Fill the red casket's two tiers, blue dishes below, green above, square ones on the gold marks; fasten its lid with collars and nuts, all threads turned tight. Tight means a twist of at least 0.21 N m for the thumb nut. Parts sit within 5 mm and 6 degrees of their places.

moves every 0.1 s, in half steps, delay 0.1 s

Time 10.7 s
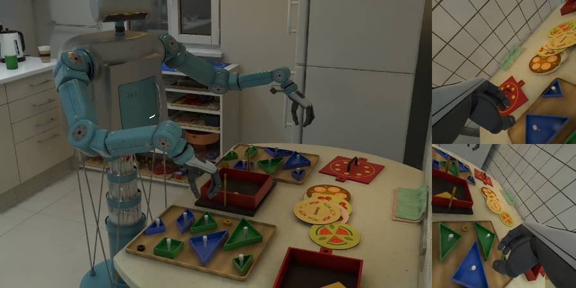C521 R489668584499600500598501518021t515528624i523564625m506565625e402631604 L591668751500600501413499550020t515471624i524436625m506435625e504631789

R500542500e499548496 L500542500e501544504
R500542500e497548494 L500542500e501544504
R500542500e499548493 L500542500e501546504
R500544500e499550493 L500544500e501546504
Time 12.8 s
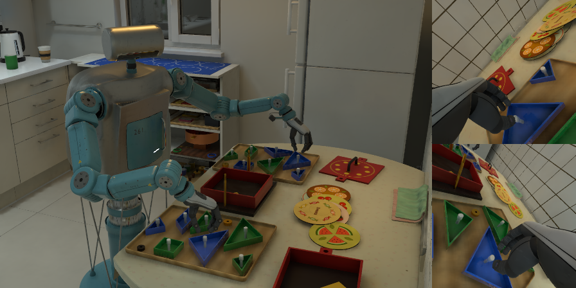C521 R489695584500600500598500518021t515528624i523564625m506565625e401664599 L591695751500600500413500550020t515471624i524436625m506435625e506661793

L496534507501498501500
L497532503
L499526501
L500518500
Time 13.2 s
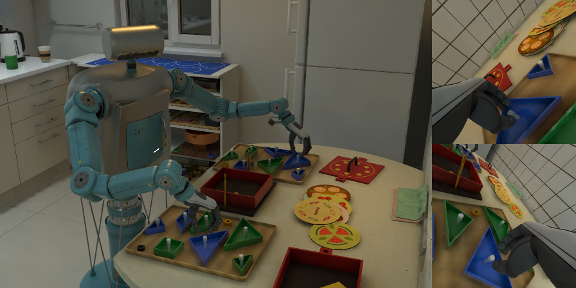C521 R489695584500600500598500518021t515528624i523564625m506565625e401664599 L590701752500600501413499549020t515471624i524436625m506435625e504662793

hold
L500502500
hold
L500500500
hold
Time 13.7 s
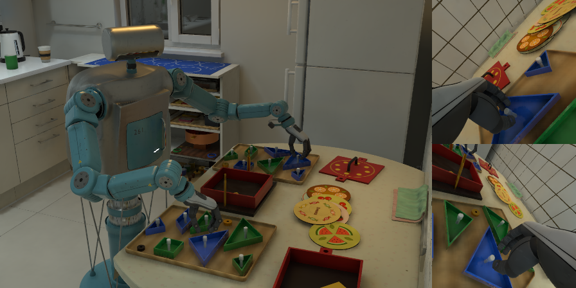C521 R489695584500600500598500518021t515528624i523564625m506565625e401664599 L590703753500600501413499549020t515471624i524436625m506435625e504663792

Lt500496500i500505500m500505500
hold
Lt500496500i500505500m500505500
Lt500497501i500506500m500505500
Lt500497500i500505500m500505500
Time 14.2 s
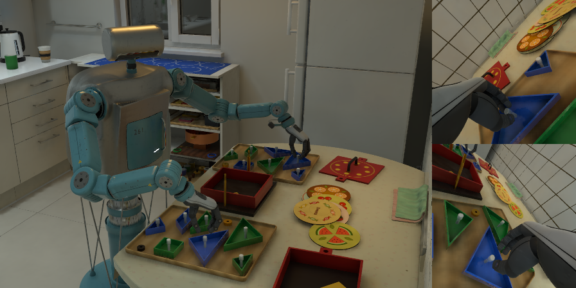C521 R489695584500600500598500518021t515528624i523564625m506565625e401664599 L590703753500600501413499549011t516467624i524441626m506441626e504663792

Lt500496500i500506500m500505500
Lt500499500i500506500m500506500
Lt500498499i500502499m500501499
Lt500493498i499503498m500502498
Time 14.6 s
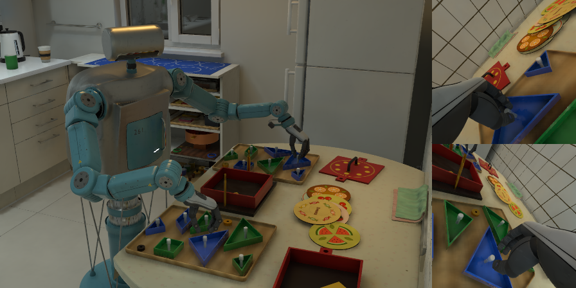C521 R489695584500600500598500518021t515528624i523564625m506565625e401664599 L590703753500600501413499549006t515467625i524446626m506445626e504663792

Lt501488496i499503497m500503497
Lt501488496
Lt501489497i499505498m500505498
hold
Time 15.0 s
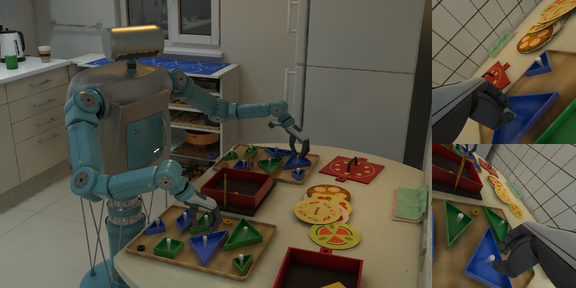C521 R489695584500600500598500518021t515528624i523564625m506565625e401664599 L590703753500600501413499549004t516464624i524445625m507444625e504663792

hold
L500482500
L500460500
L500426500
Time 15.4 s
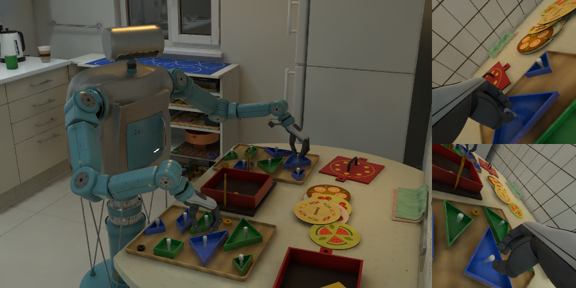C521 R489695584500600500598500518021t515528624i523564625m506565625e401664599 L590701753500600501413500549004t516464624i524445625m507444625e504663792

L500398500
L500380500
L497378497499502501500
L483390485499512501500
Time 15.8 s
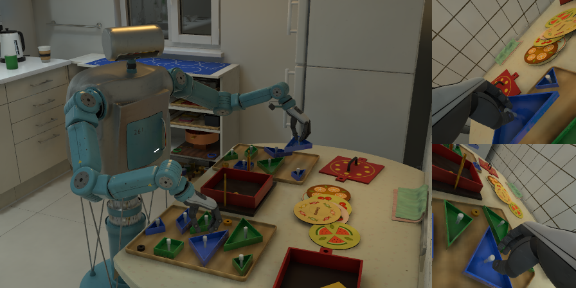C521 R489695584500600500598500518021t515528624i523564625m506565625e401664599 L590679752500600501413500549004t516464624i524445625m507444625e508656795

L464412468500526500500
L438450443500542500500
L417482425500558500500
L409500416499564501500
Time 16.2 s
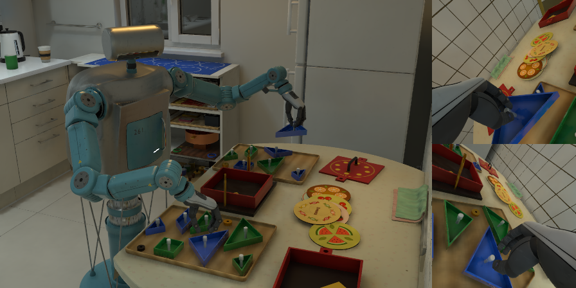C521 R489695584500600500598500518021t515528624i523564625m506565625e401664599 L578664742501600501430500572004t516464624i524445625m507444625e511650795

L406502413497566500500
L406502413497566500500
L406500413499566501500
L406502413499566501500
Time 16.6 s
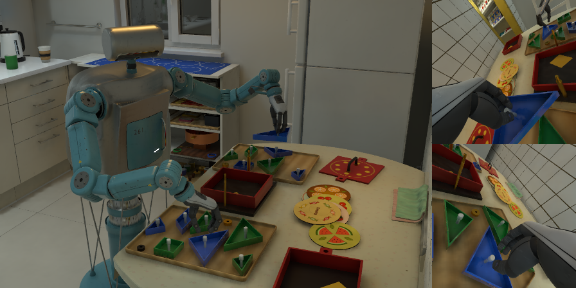C521 R489695584500600500598500518021t515528624i523564625m506565625e401664599 L558664724501600500470501596004t516464624i524445625m507444625e512654791

L407502412497568503500
L406500413497568503500
L404500412499566501500
L406504413499566501500e517522414
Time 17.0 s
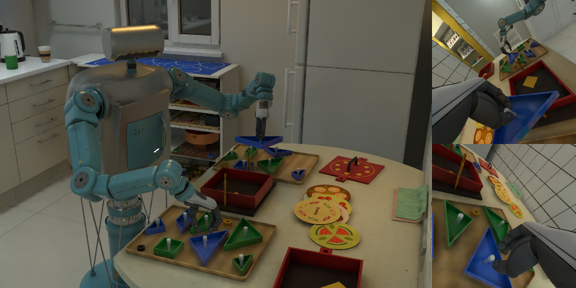C521 R489695584500600500598500518021t515528624i523564625m506565625e401664599 L538664706500600499518501598004t516464624i524445625m507444625e516657779

L414514419499562501500e514514425
L443550446499540501500e501512472
L475586477499516501500
L494594494499504501500
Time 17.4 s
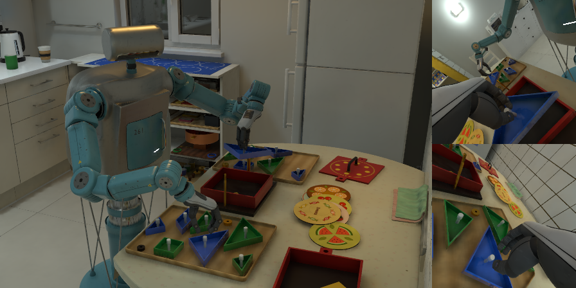C521 R489695584500600500598500518021t515528624i523564625m506565625e401664599 L526671694500600499547501588004t516464624i524445625m507444625e518659770

L499578499
L500552500
L501532501t502490497m499506497
L500514500
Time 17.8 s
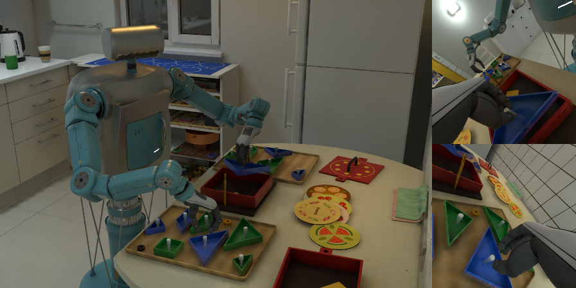C521 R489695584500600500598500518021t515528624i523564625m506565625e401664599 L526686694499600498548502588004t516464624i524445625m507444625e513665773

hold
hold
hold
hold
R500512503 L500502500504506499500
